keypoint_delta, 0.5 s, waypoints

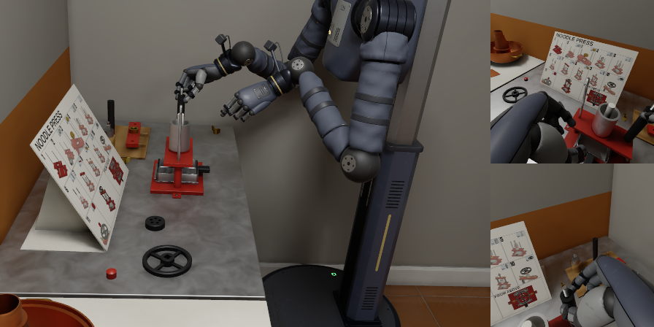R -137 508 1503, -39 73 -57, -82 1 57, 7, tips 15 31 124, 15 62 125, 7 45 63, -10 43 56, -22 42 51. L 5 500 1393, -52 75 42, 63 1 77, 18, tips 15 -24 124, 15 -70 125, 6 -43 74, -10 -40 66, -22 -39 59. Base. Camera 738, 4 42 90, 100 -9 0

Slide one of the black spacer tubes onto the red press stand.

R500514499494500505506500497t501510497i502491497m500500500r500500500l501500500 L500500500503500503497500496t500500500i500500500m500500500r500501500l500500499 B500500500
